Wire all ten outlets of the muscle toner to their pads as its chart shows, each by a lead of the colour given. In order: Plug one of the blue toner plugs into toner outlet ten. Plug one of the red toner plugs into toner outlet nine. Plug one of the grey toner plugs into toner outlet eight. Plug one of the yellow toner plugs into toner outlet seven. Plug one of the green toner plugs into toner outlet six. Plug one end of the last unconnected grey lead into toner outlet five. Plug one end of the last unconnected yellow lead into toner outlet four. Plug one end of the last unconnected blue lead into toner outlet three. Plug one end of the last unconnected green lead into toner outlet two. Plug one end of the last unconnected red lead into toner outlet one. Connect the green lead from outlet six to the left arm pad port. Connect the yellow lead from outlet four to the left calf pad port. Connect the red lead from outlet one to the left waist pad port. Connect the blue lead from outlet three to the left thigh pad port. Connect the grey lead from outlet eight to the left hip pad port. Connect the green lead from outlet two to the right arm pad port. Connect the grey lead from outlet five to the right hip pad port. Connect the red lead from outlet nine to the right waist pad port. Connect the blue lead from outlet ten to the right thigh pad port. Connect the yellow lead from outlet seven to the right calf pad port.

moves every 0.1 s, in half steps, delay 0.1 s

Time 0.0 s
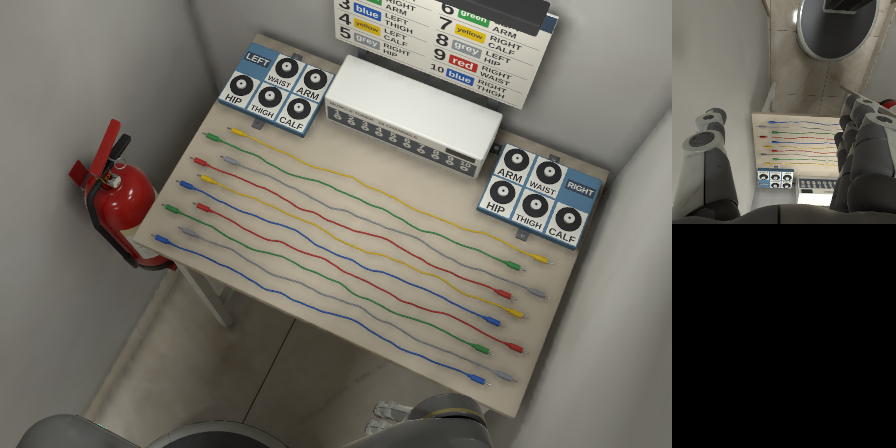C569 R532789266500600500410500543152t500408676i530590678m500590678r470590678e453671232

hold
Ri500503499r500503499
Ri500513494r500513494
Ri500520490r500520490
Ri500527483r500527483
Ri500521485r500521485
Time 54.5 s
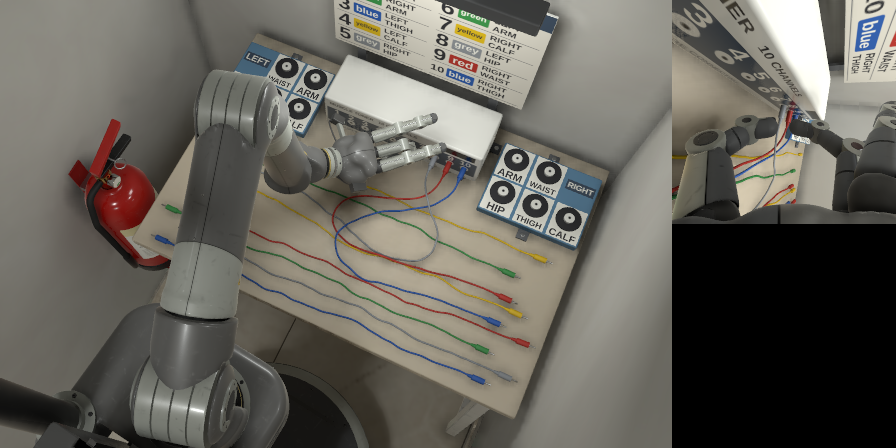C569 R530849419583548529550413502013t500480658i530623659m500517660r470622660e467722372

R420466519447490493500i500503497
R417468520446488497500i500504496
R413470522448484504500e492472488
R411474523450480511500i500505496
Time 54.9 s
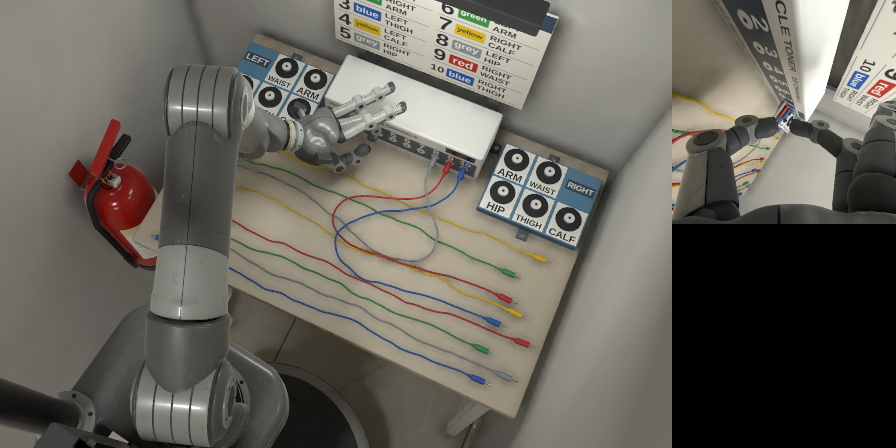C569 R512842423583554517544420541013t500480658i530621660m500517660r470624657e457715371

R410476525453478516500i500503497
R406480526458476523500i500503497
R406490527463472529500i500501499
R408498528469470534500
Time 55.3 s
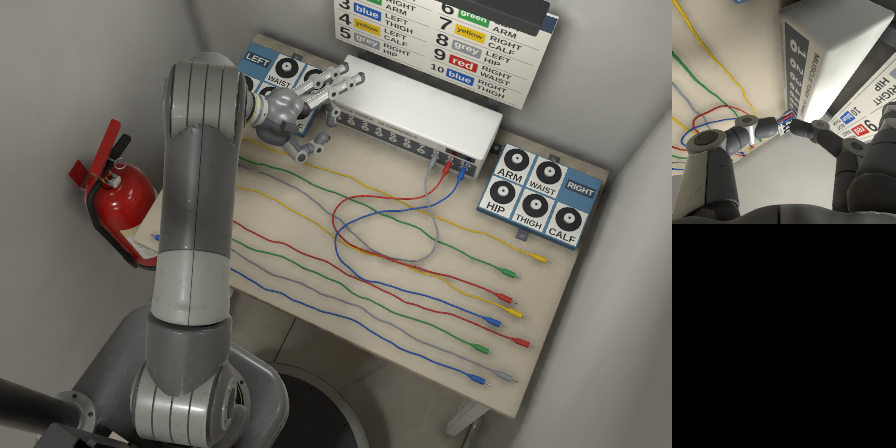C569 R488837429569571510541449576013t500481658i530625657m500517660r470625657e460708367

R410512527474470538500
R409526529480468540500
R410538527486468540500
R413544527490468541500
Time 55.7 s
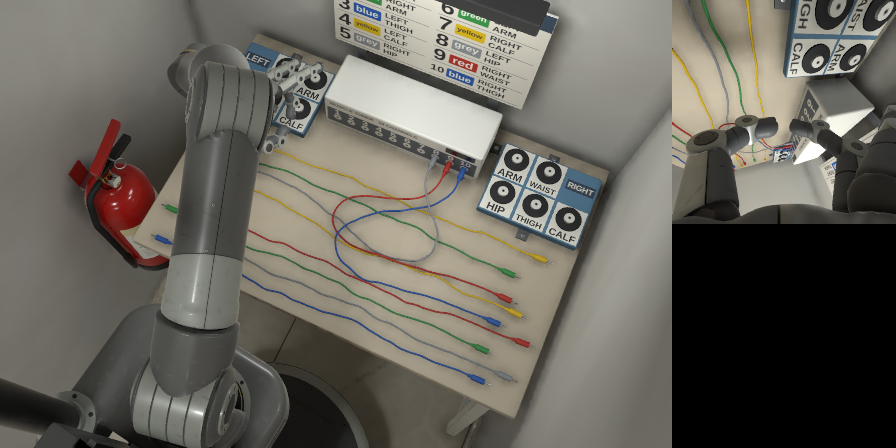C569 R469841434547587510533471590013t500481658i530625657m500517660r470625657e467708366

R414546526493466543500
R416546524497466544500
R424542523501470540500
R435534522503474534500
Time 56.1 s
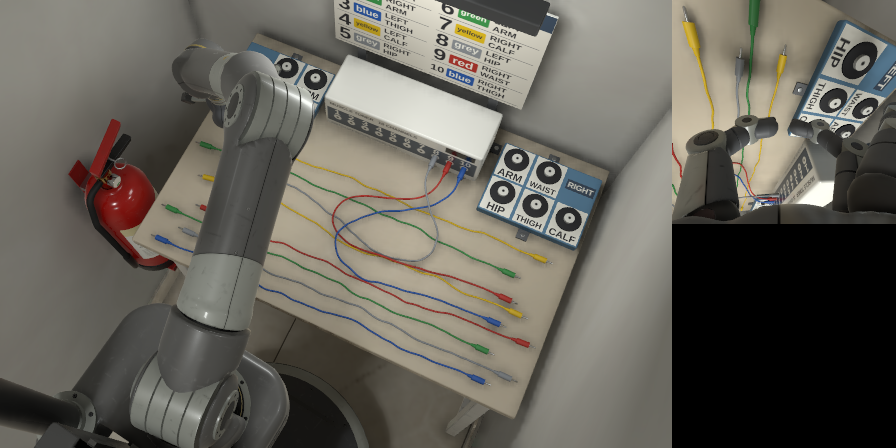C569 R450852439516598513516484598013t500481658i530625657m500517660r470625657e478717367

R453524516504482527500
R471514510503490518500
R486506504502494510500
hold
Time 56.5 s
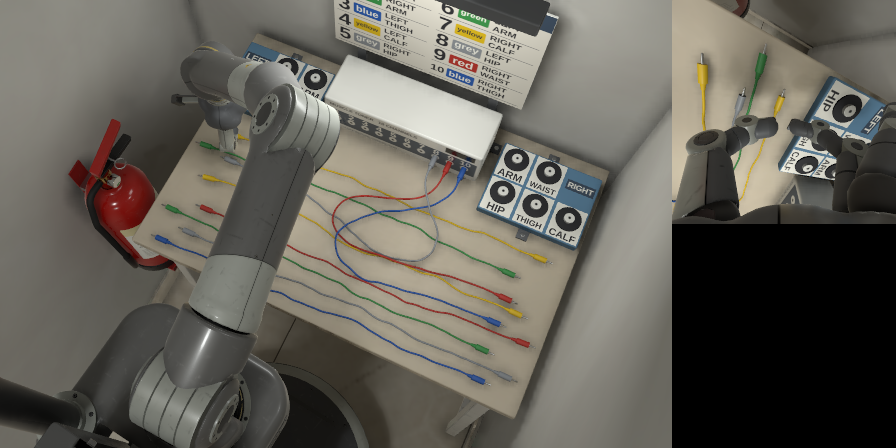C569 R440856442498599516505484599013t500481658i530625657m500517660r470625657e486727368

hold
hold
R500514500500506500500
R499528502500510500500
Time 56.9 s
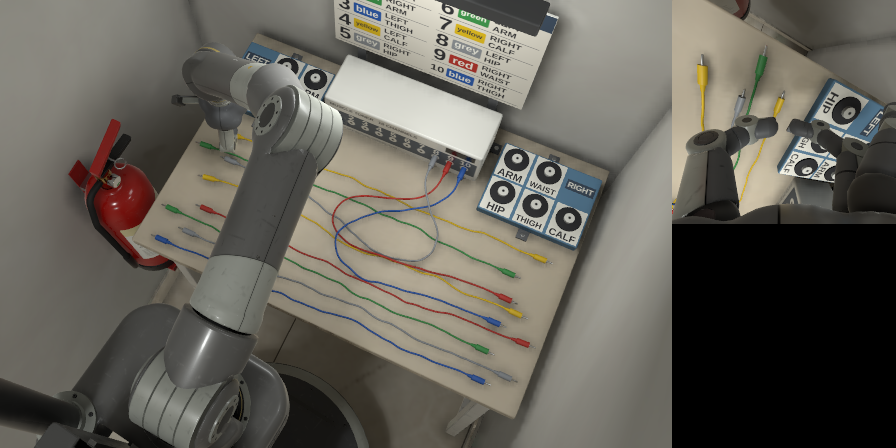C569 R440856443498599516506484599013t500481658i530625657m500517660r470625657e487727368

R496540502500514500500
R497546503500514500500
R497538503502510501500
R499528502
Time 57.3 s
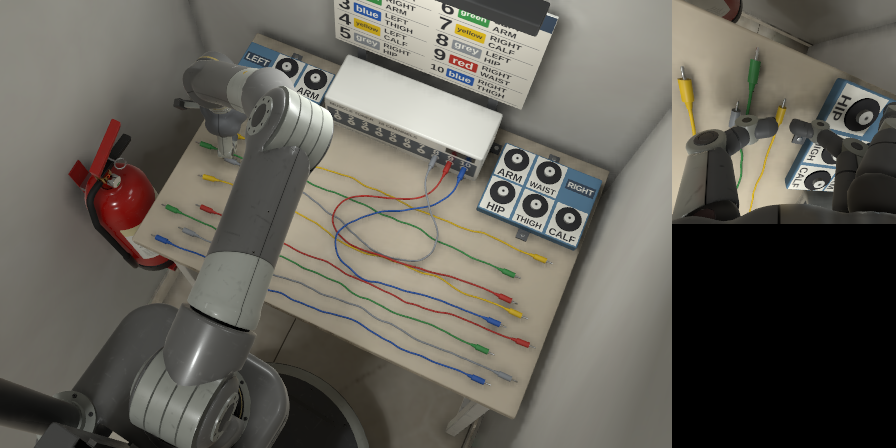C569 R439866443499599516516485597013t500481658i530625657m500517660r470625657e483733371

R500516500
R501510498m500495500
R500506500
R500504500m500495500
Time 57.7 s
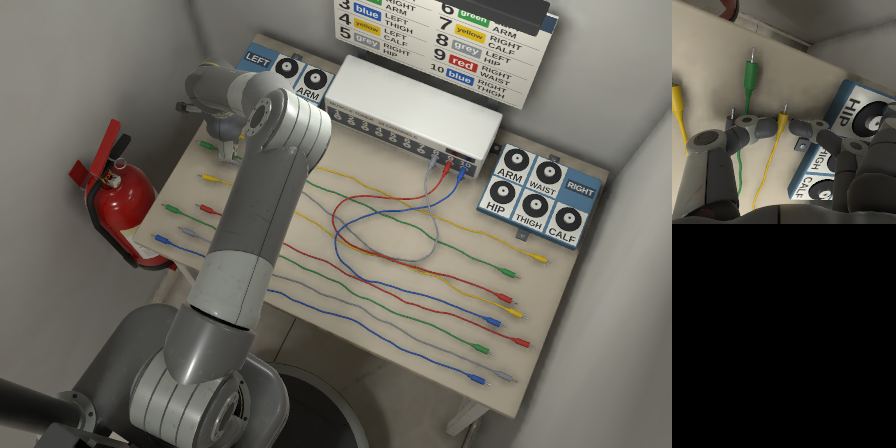C569 R439869443499599516517484597011t500481658i530625657m500515660r470625657e483735371

Rm500495500
Rm500495500
R500502500m500494500
Rt500505498i500498502m500494496r500498502
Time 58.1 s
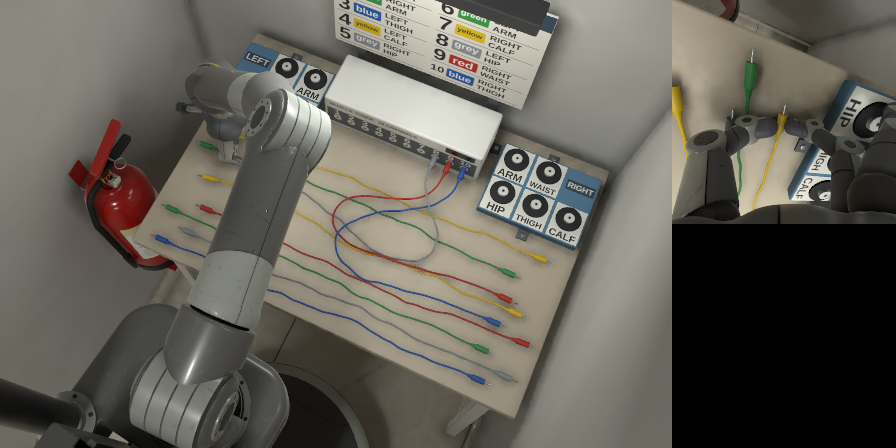C569 R439869443499599516517484597006t500480658i530625657m500510661r470625657e482735371

Rt500506498i500494505m500494496r500495505
Rt500507498i500494505m500493496r500493506
Rt500506498i500494505m500493496r500493506
R501500498t500506497i500492506m500491495r500496503
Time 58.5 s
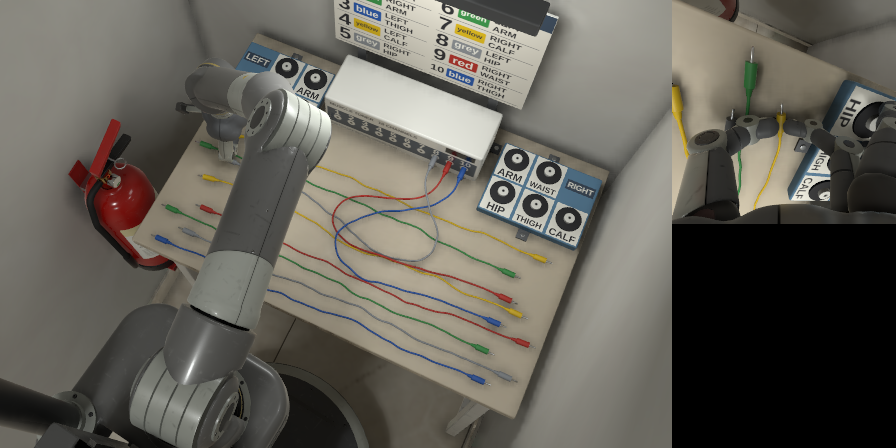C569 R439869443499599517517484597004t500482658i530621660m500509661r470620661e482735371

R500492497t500507497m500490494r500495504
R499484494i500492506m500489494r500495504
R497474487t500508496i500492506m500489493r500495504
R498468477498496499500i500492505m500488493
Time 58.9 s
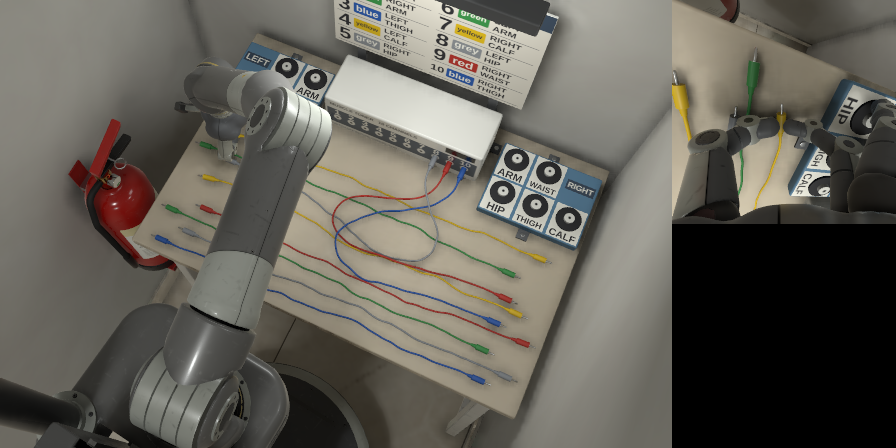C569 R439867442499599517517484597004t500482658i530614666m500509661r470615665e483734371

R494476457498492499500t500509495m500487492
R490488440500490500500i500495503m500486491
R489496431500490500500t500510495i500496502m500485491
R490500427499490502500
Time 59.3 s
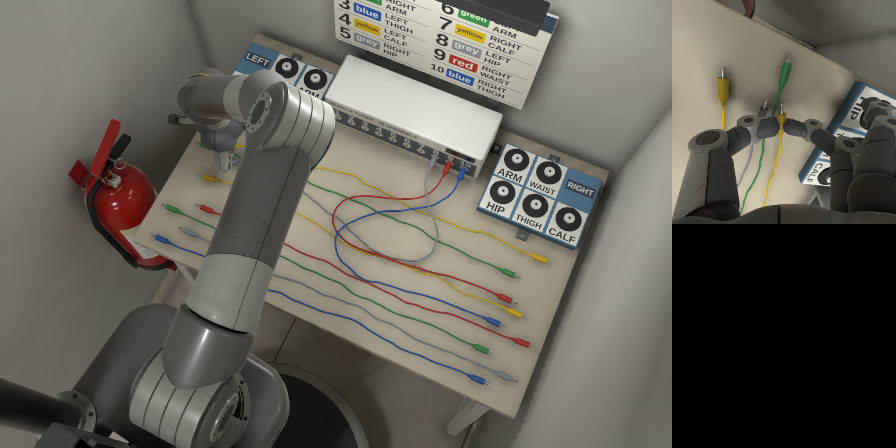C569 R437862432498599517511483598003t500482658i530606670m500509661r470612667e484725368

R488500426497488500500t500510494i500496502m500484490r500498501
R488500426498488499500
R489502429500490500500t500511494i500496502m500482489r500497502
R489504434499490502500t500512493i500496502m500482488r500495503
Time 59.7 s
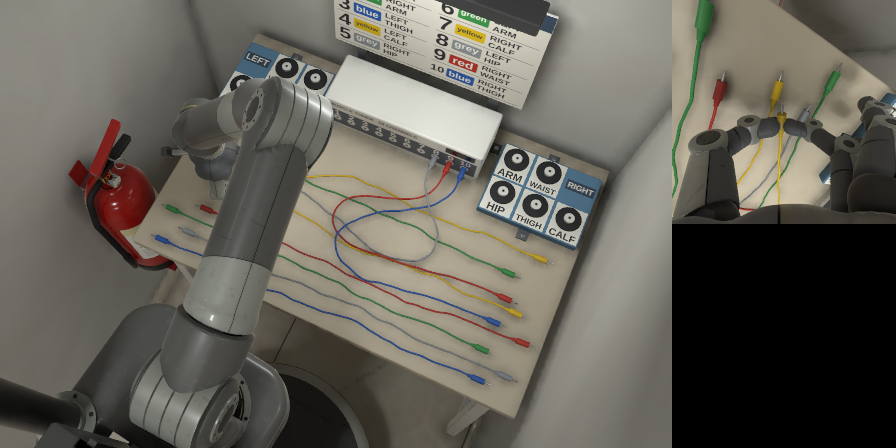C569 R435862416497599517502483599003t500483658i530602672m500509661r470610668e484717365

R492510452497492500500i500496502m500481487r500494504
R497518469
R497524485500498500500i500497502m500480487r500496502
R497524495
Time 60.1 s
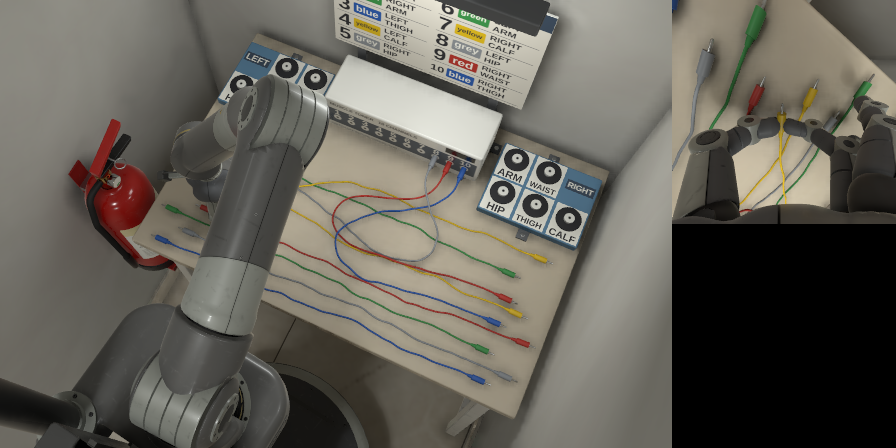C569 R433865406496599516498484599003t500483658i530598674m500509661r470605672e483715365

R500518500i500497502r500498501
R502512501t500508496i500499500m500486492
Rt500502499i500501499m500497498r500501500
Rt500499500m500501500
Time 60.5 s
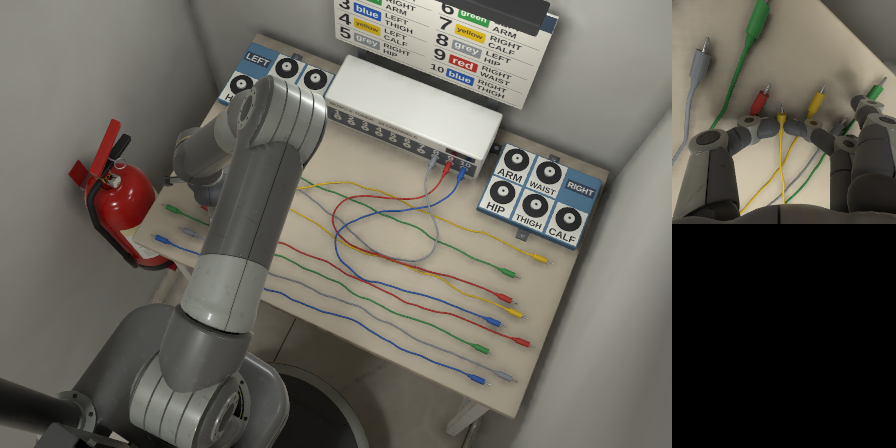C569 R433869406496599516497484599003t500483658i530595676m500509661r470602673e482718366

Rt500497500m500503500
Rt500496500m500504500
Rt500494500i500504498m500507500r500502498
Rt500493500i500514493m500509500r500510493
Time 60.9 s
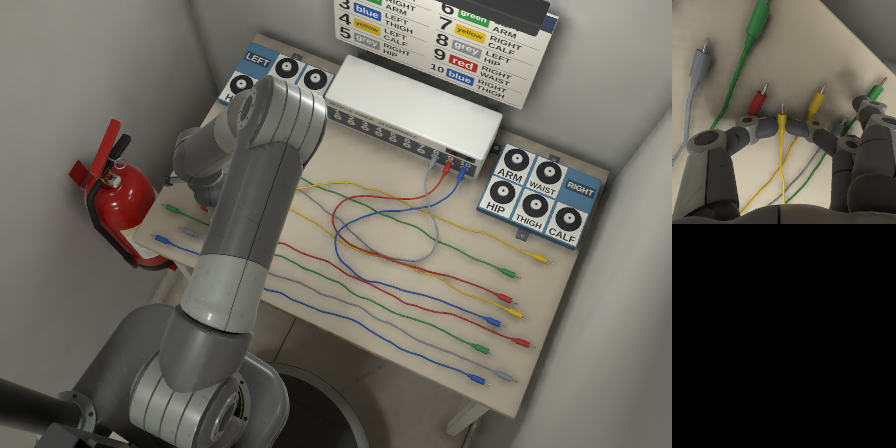C569 R433869406496599516497484599009t500480658i530597675m500513661r470603673e482718366

Rt500495500i500516490m500507499r500516489
Ri500516489r500515490
R500502500t500499500i500514490r500511491
Ri500509494
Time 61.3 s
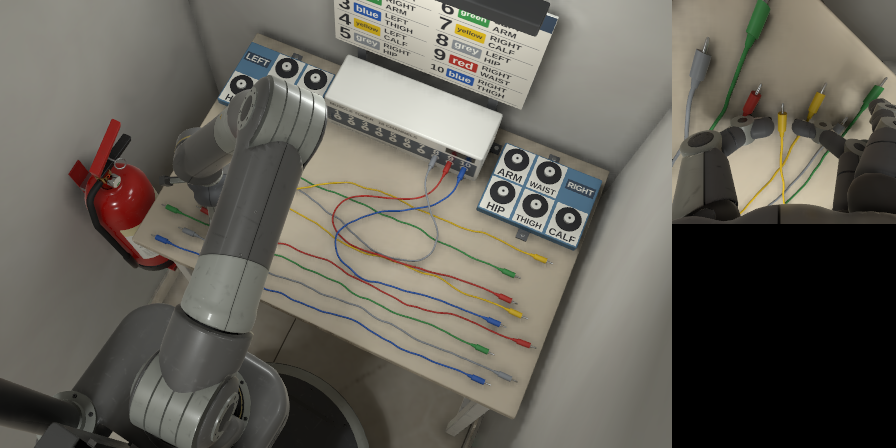C569 R433869406496599516497484599022t500476658i530618662m500520660r470620661e482718366

Rt500501500i500506495r500505496
R500500500500500500500
Ri500502498r500504496
Rt500501501i500505496
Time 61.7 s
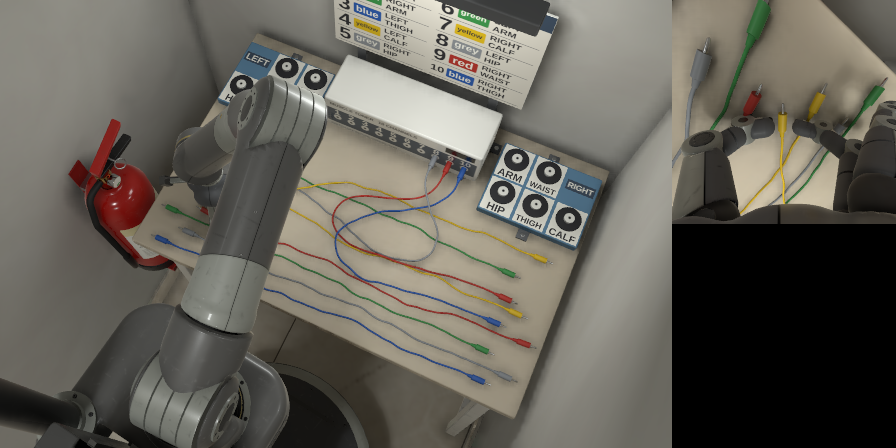C569 R433869406496599516497484599021t500476657i530621660m500521660r470623658e482718366

hold
Ri500503497
hold
Rt500501500
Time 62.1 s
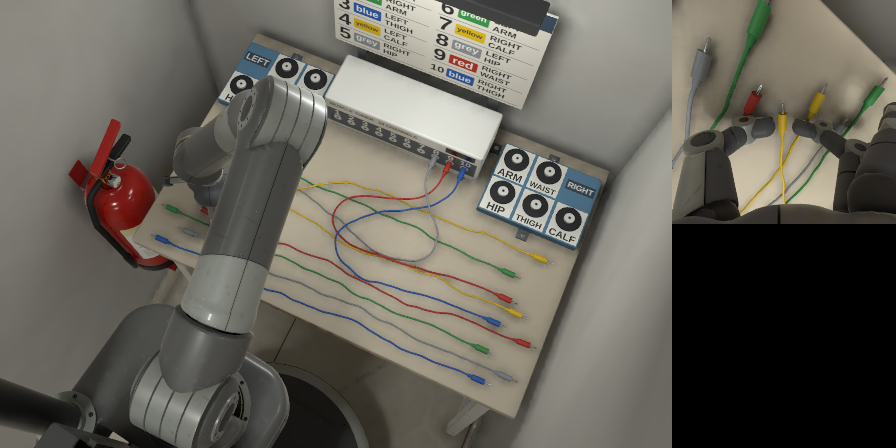C569 R433869406496599516497484599020t500477658i530625657m500521660r470625657e482718366

hold
hold
Rt500501500
R500502500e517510498
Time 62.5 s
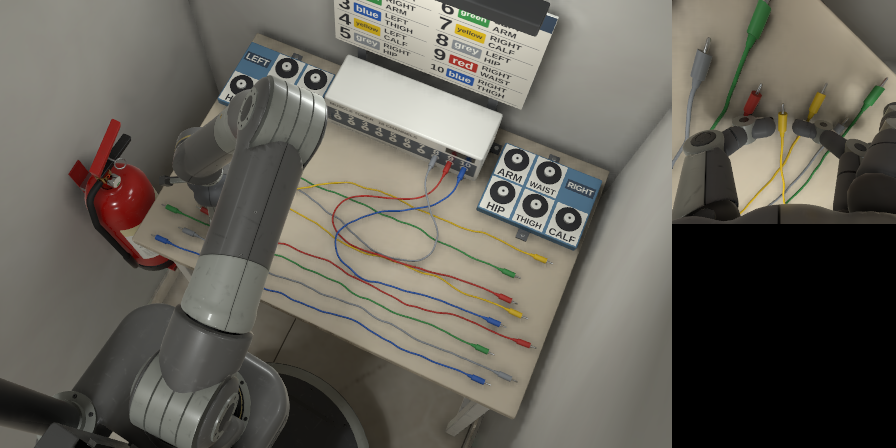C569 R433869406496599516497484599020t500477658i530625656m500521660r470625657e482718366

Re541528494
Rt500501500e552538491
Re553544489
Re551546488
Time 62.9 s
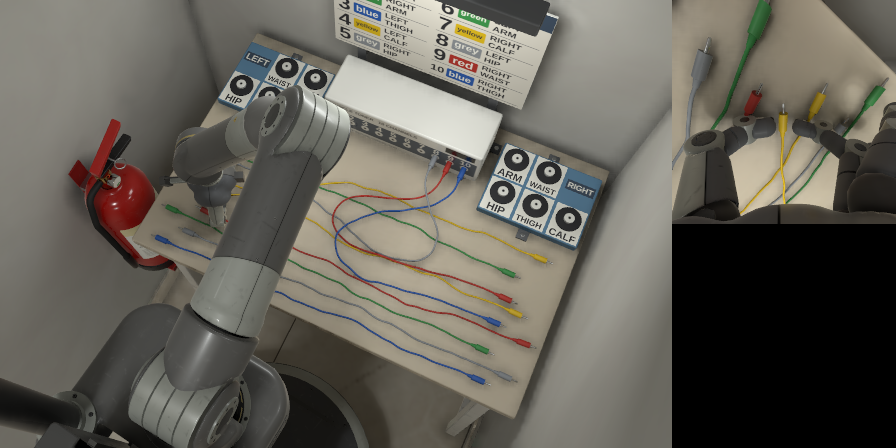C569 R433869406496599515497485599019t500478658i530625656m500521660r470625657e492725364

Re550550486
Re550552484
Re541544485
hold
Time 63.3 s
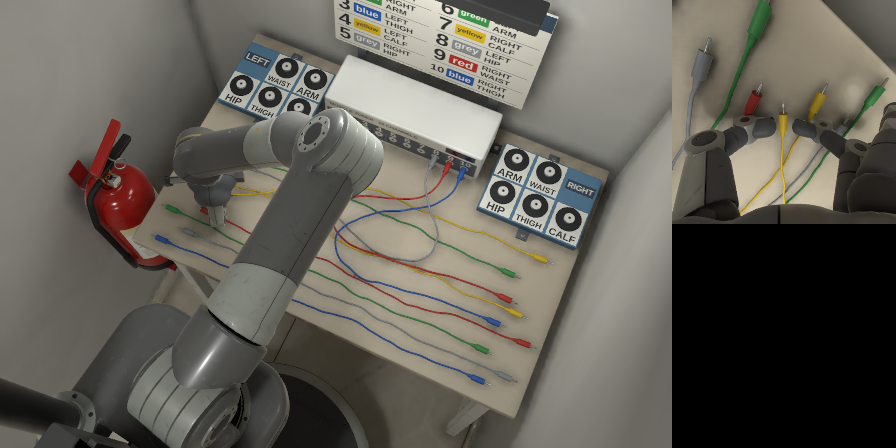C569 R433869406496599515497484599019t500478658i530625656m500521660r470625657e500733362

hold
hold
hold
R502500501500498510500t500502500m500498500
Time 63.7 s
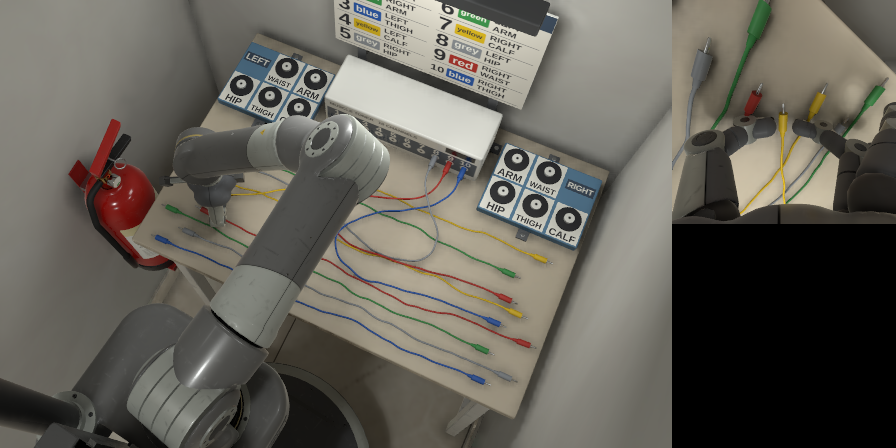C569 R433869406496599516497484599019t500478658i530625656m500521660r470625657e503736361

R502498501499496520500t500502499i500498501m500496498r500499501
R506498499499494533500t500505498i500493506m500491496r500494505
R507500498499492546500t500501500i500501500m500499500r500501500e596566424
R507500501499492548500
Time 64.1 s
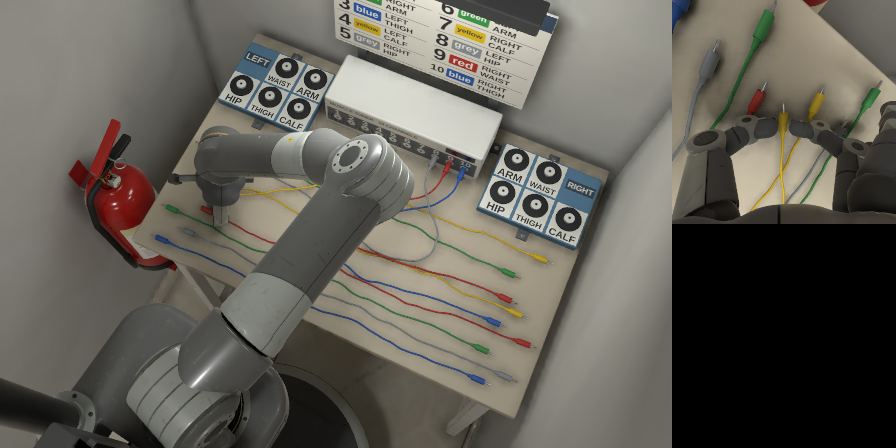C569 R433869406477596514496485599011t500481657i530621659m500515658r470622659e511740355

R507500504499492548500t500498501
R505500504499492548500r500501499
R505502504498492550500e546630409
R506502502499494543500
